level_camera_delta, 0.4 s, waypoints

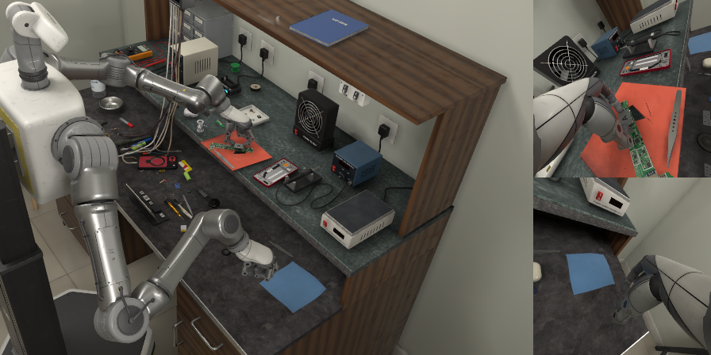R 79 1207 1025, 0 100 0, 100 0 -9, 8, tips 17 33 122, 19 68 124, 7 47 80, -11 44 71. L 0 1160 1582, 4 100 -6, -99 4 10, 14, tips 16 -29 122, 18 -72 123, 7 -48 72, -11 -45 64. Base. Camera 1341, 5 63 77, 100 -9 0

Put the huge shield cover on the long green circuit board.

R500500500500500500501t500499500i500500500m500500500r500500500 L499504500501500500486t500496499i500504498m500500501r500500500 B500500500
